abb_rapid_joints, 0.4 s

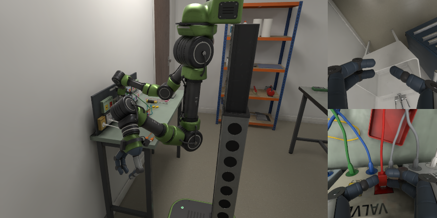R joints 1 29 79 -36 -98 -99, 662 -285 979, 11 7 -99, -4 100 6, 11, tips 0 -14 128, 12 14 130, -12 14 130. L joints 44 -5 135 -53 -115 -100, 252 521 1052, 9 28 -96, -85 52 7, 27, tips 0 22 129, 12 -21 131, -12 -21 130. Torso joints 703. Base. Camera -25 1064 1544, 24 -90 -37, -97 -26 0
T_ROB_R: MoveAbsJ [0.9,29.3,78.5,-36.5,-97.6,-99.0], vmax, fine, tool0;
T_ROB_R: g_MoveTo 10.5;
T_ROB_R: Set_thumb [0.0,-13.6,128.1];
T_ROB_R: Set_index [11.5,14.1,129.8];
T_ROB_R: Set_middle [-11.5,14.0,130.3];
T_ROB_L: MoveAbsJ [43.5,-4.9,135.3,-53.2,-114.9,-99.7], vmax, fine, tool0;
T_ROB_L: g_MoveTo 26.6;
T_ROB_L: Set_thumb [0.0,22.5,129.2];
T_ROB_L: Set_index [11.5,-21.3,130.6];
T_ROB_L: Set_middle [-11.5,-21.0,130.4];
Set_torso [702.6];
Set_base [0.0,0.0,0.0];

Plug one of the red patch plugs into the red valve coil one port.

T_ROB_R: MoveAbsJ [0.9,30.2,77.0,-36.4,-96.9,-98.6], vmax, fine, tool0;
T_ROB_R: g_MoveTo 0.0;
T_ROB_R: Set_thumb [0.0,-3.5,122.1];
T_ROB_R: Set_index [11.5,4.1,124.8];
T_ROB_R: Set_middle [-11.5,6.0,126.3];
T_ROB_L: MoveAbsJ [43.3,-4.7,135.1,-53.4,-115.1,-99.6], vmax, fine, tool0;
T_ROB_L: g_MoveTo 26.7;
T_ROB_L: Set_thumb [0.0,23.2,129.9];
T_ROB_L: Set_index [11.5,-22.0,131.0];
T_ROB_L: Set_middle [-11.5,-21.5,130.5];
Set_base [0.1,0.1,0.0];
